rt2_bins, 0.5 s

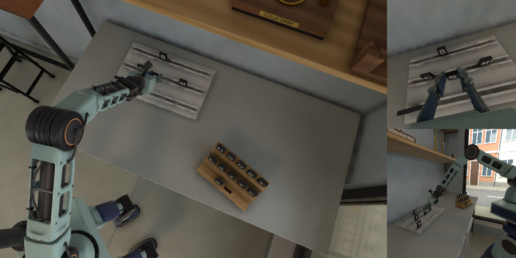R 561 503 105, 51 40 -76, 61 -79 0, 35. Base. Camera 408 -64 1147, 16 24 -96, 86 -51 1

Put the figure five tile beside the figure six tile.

0 113 35 145 128 129 117 207 128 128 128
